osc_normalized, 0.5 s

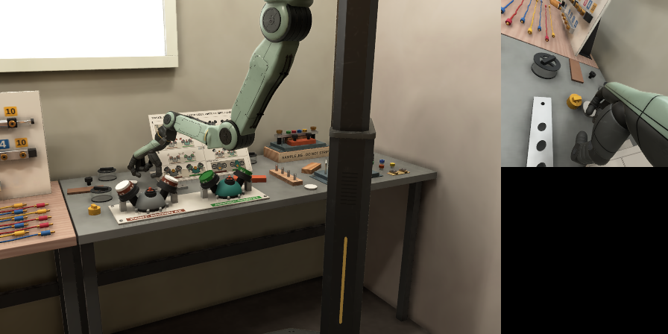R 661 -280 28, 0 0 -100, 100 -1 0, 24, tips 22 26 128, 22 86 131, 8 53 90, -13 49 79. Base. Camera -92 1337 568, 19 -94 -27, -98 -20 0

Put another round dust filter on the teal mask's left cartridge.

[0.000, -0.001, 0.032, 0.000, 0.000, 0.000, 0.42, -0.006, -0.025, 0.025, -0.006, 0.019, 0.019, 0.000, 0.000, 0.000, 0.000, 0.000, 0.000, 0.000, 0.000, 0.000]
